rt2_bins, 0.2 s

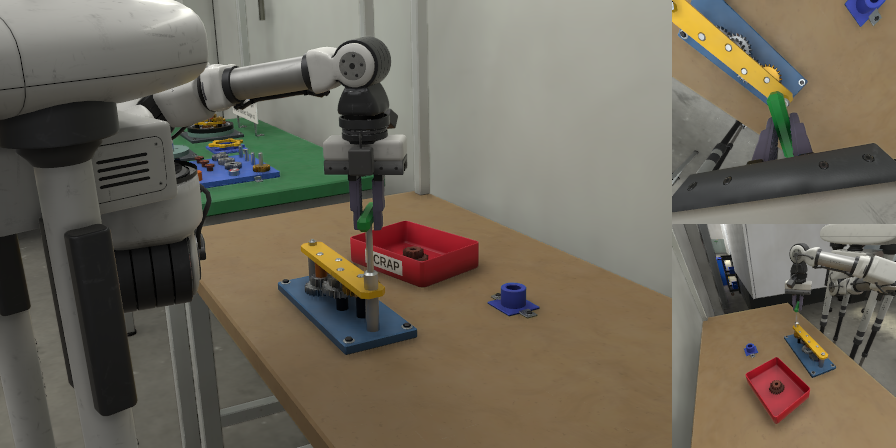R 582 12 1007, 0 0 -100, 64 -77 0, 18. Base. Camera -105 -815 1340, 58 76 -30, 79 -62 -5

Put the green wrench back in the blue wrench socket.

0 128 128 128 127 130 129 236 128 128 128
